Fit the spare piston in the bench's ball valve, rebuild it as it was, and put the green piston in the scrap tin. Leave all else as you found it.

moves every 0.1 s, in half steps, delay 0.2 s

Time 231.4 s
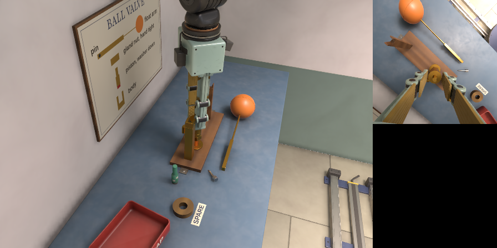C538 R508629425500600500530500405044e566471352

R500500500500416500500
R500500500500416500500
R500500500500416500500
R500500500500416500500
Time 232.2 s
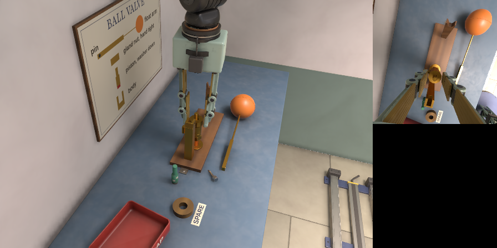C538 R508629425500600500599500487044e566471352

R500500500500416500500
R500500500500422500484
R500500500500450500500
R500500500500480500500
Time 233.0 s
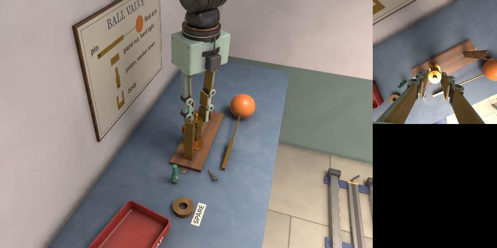C538 R508629425500600500581500559038e566471352

R500500500500582500500
R500500500500584500500
R500500500500584500500
R500500500500584500500
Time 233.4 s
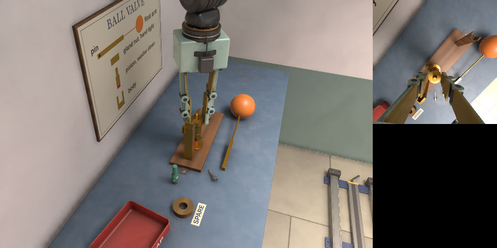C538 R508629425500600500599500516038e566471352

R500500500500584500500
R500500500500584500500
R500500500500582500500
R500500500500584500500
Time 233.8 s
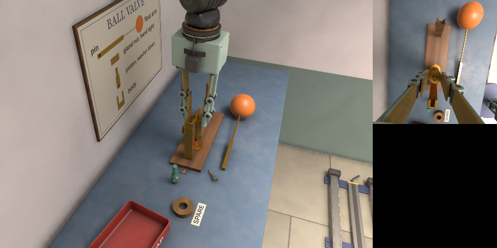C538 R508629425500600500590500457038e566471352

R500500500500584500500
R500500500500584500500
R500500500500564500500
R500500500500534500500
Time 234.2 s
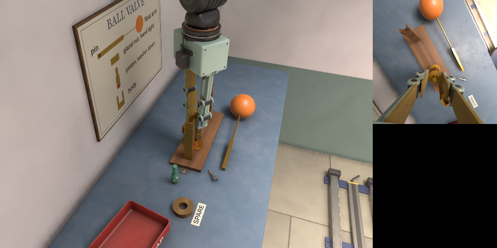C538 R508629425500600500550500413038e566471352

hold
hold
hold
R500500500500500500510
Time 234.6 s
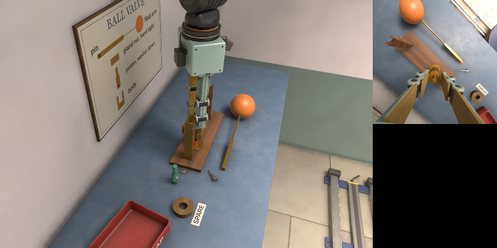C538 R508629425500600500530500404038e566471352

R500500500500502500506
R500500500500500500500
R500500500500492500500
R500500500500464500500
R500500500500436500500
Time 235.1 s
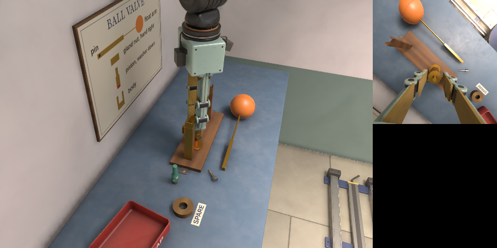C538 R508629425500600500530500405044e566471352

R500500500500420500500
R500500500500416500500
R500500500500414500500
R500500500500416500500
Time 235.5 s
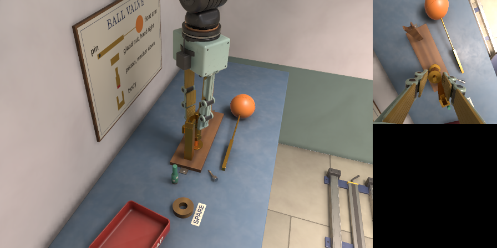C538 R508629425500600500568500427044e566471352

R500500500500416500500
R500500500500416500500
R500500500500416500500
R500500500500416500500
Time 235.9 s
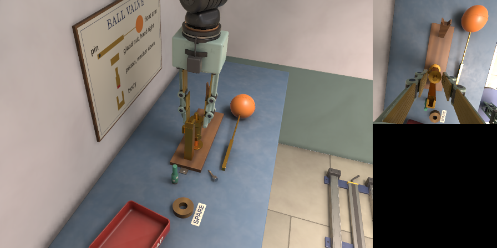C538 R508629425500600500598500479044e566471352

R500500500500416500500
R500500500500416500500
R500500500500434500484
R500500500500466500500
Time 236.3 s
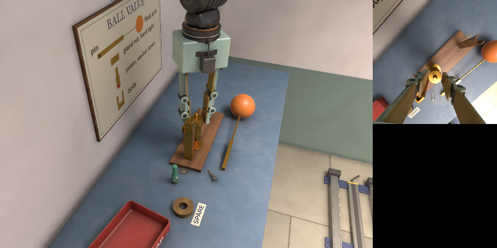C538 R508629425500600500592501539044e566471352

hold
hold
R500500500500520500500
R500500500500552500500
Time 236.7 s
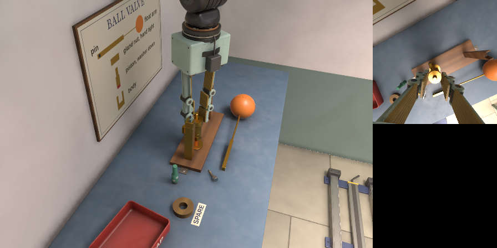C538 R508629425500600500581500559038e566471352

R500500500500576500500
R500500500500584500500
R500500500500584500500
R500500500500584500500
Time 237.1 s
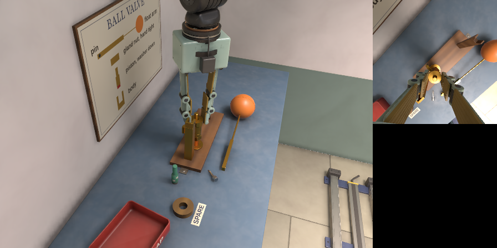C538 R508630425500600500597500524037e566471352

R500500500500584500500
R500500500500584500500
R500500500500584500500
R500500500500584500500
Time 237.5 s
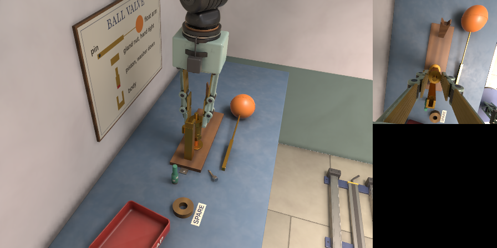C538 R508630425499600500594501465037e566471352

R500500500500584500500
R500500500498584500500
R500500500498578500510
R500500500500550500506
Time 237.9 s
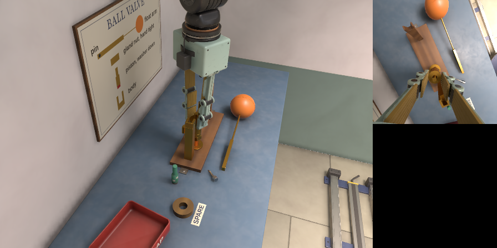C538 R508630425499600500556501417037e566471352

R500500500500522498500
hold
R500500500498492500500
R500500500500464500500
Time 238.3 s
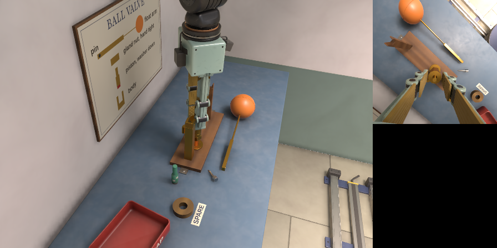C538 R508630425500600500528500404043e566471352

R500500500500434500500
R498500498500418500500
R500500500500416500500
R500500500500416500500
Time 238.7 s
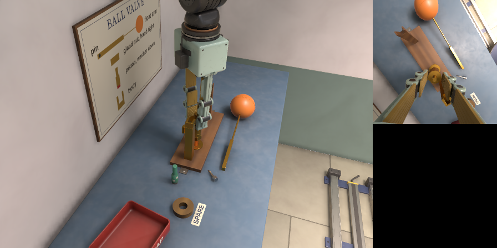C538 R508630425500600500557500418043e566471352

R500500500500416500500
R500500500500416500500
R500500500500416500500
R500500500500416500500
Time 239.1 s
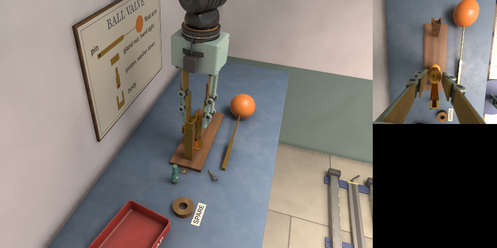C538 R508630425500600500594500465043e565471352

R500500500500416500500
R500500500500416500500
R500500500500416500500
R500500500500434500484
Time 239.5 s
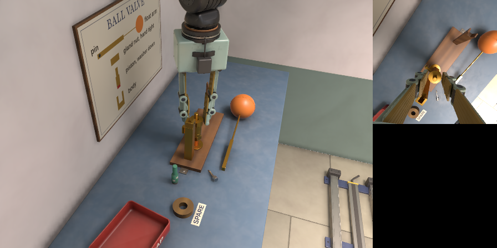C538 R508630425500600500597500524043e566471352

R500500500500464500500
R500500500
hold
R500500500500522500500
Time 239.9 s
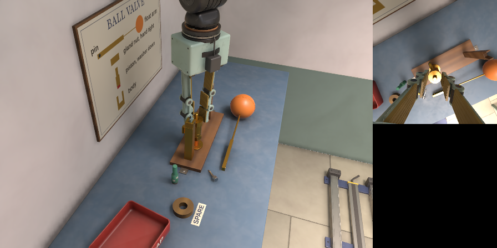C538 R508630425500600500580500559038e566471352

R500500500500552500500
R500500500500576500500
R500500500500584500500
R500500500500584500500
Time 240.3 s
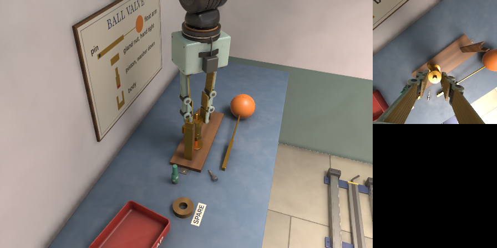C538 R508630425500600500592500539038e566471352

R500500500500584500500
R500500500500584500500
R500500500500584500500
R500500500500584500500
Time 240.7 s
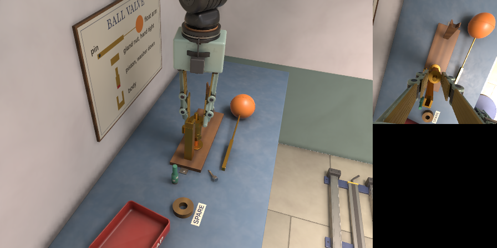C538 R508630425500600500598500479038e566471352

R500500500500584500500
R500500500500584500500
R500500500500582500500
R500500500500578500500
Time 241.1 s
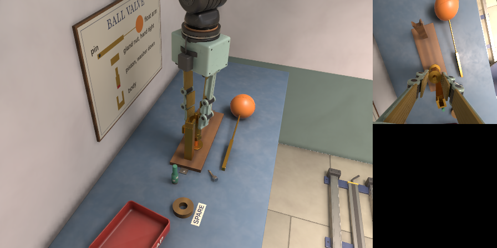C538 R508630425500600500568500427038e566471352

R500500500500552500500
hold
hold
hold
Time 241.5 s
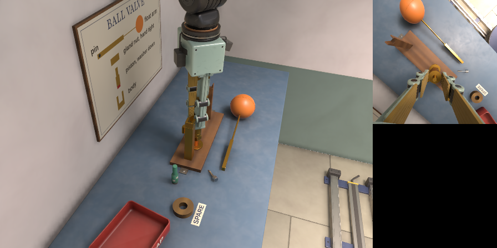C538 R508630425500600500530500404038e565471352

R500500500500500500510
R500500500500502500506
hold
R500500500500494500500
R500500500500464500500
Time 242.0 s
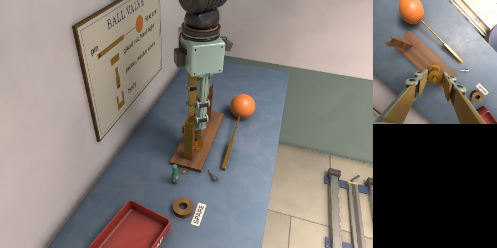C538 R508630425500600500529500404048e565471352

R500500500500434500500
R500500500500418500500
R500500500500416500500
R500500500500416500500
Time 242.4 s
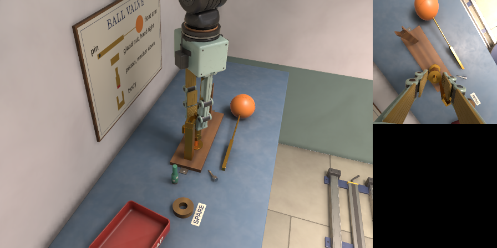C538 R508630425500600500557500418044e565471352

R500500500500416500500
R500500500500416500500
R500500500500416500500
R500500500500416500500
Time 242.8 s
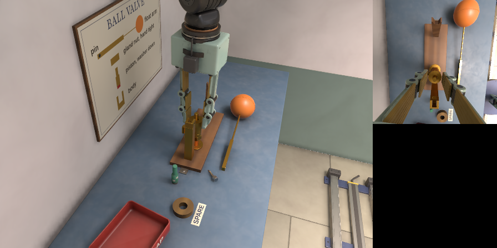C538 R508630425500600500594500465044e566471352

R500500500500416500500
R500500500500416500500
R500500500500416500500
R500500500500434500484
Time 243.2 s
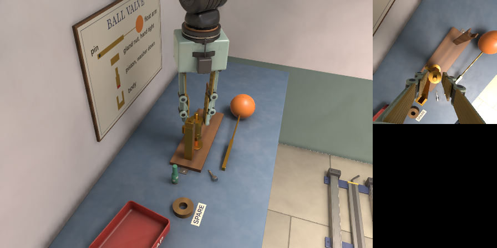C538 R508630425500600500597500524044e566471352

R500500500500466500500
R500500500500490500500
hold
R500500500500520500500
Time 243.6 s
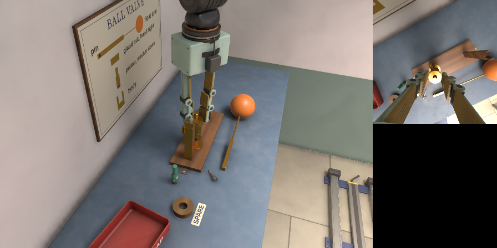C538 R508630425500600500581500559038e566471352

R500500500500552500500
R500500500500576500500
R500500500500584500500
R500500500500584500500
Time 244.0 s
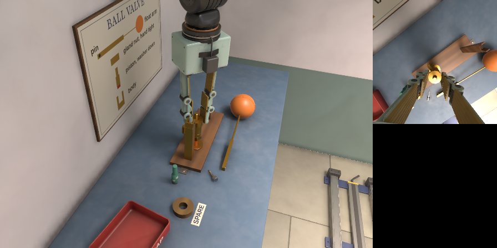C538 R508630425500600500592500539037e566471352

R500500500500584500500
R500500500500584500500
R500500500500584500500
R500500500500584500500
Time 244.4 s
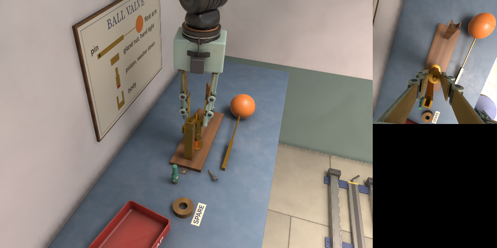C538 R508630425500600500598500479037e566471352

R500500500498584500500
R500500500498584500500
R500500500500584500500
R500500500500578500510
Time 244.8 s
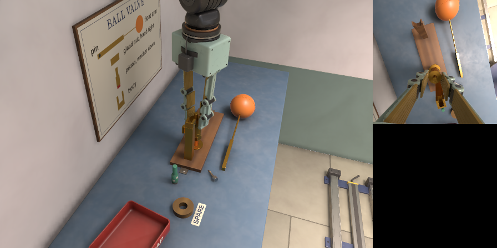C538 R508630425500600500569500427037e566471352

R500500500500552500506
hold
hold
R500500500500492500500
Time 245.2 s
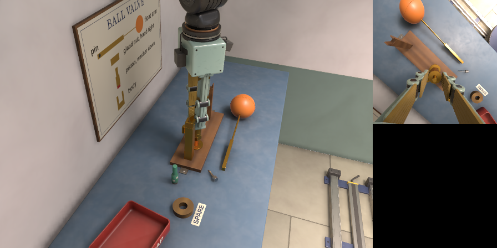C538 R508630425500600500529500404044e566471352

R500500500500464500500
R500500500500434500500
R500500500500418500500
R500500500500416500500
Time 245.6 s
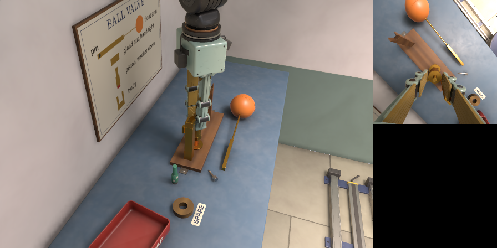C538 R508630425500600500544500410043e566471352

R500500500500416500500
R500500500500416500500
R500500500500416500500
R500500500500416500500
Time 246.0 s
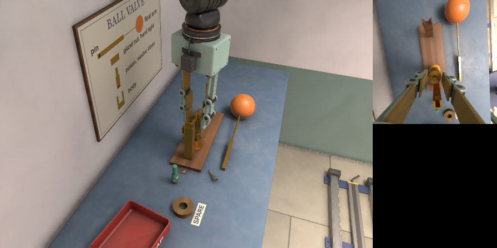C538 R508630425500600500587500451043e566471352

R500500500500416500500
R500500500500416500500
R500500500500418500500
R500500500500416500500
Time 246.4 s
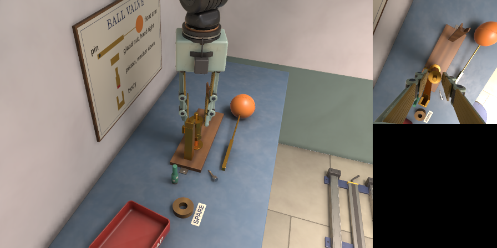C538 R508630425500600500600500510043e566471352

R500500500500434500484
R500500500500464498500
hold
R500500500500500500500
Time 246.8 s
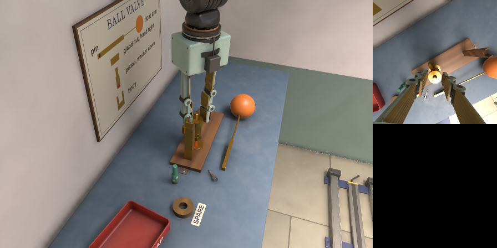C538 R508630425500600500582500558043e566472352

R500500500500520502500
R500500500500552500500
R500500500500576500500
R500500500500584500500
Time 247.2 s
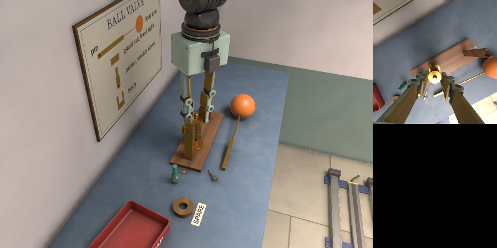C538 R508630425500600500586500551037e565472352

R500500500500584500500
R500500500500584500500
R500500500500584500500
R500500500500584500500
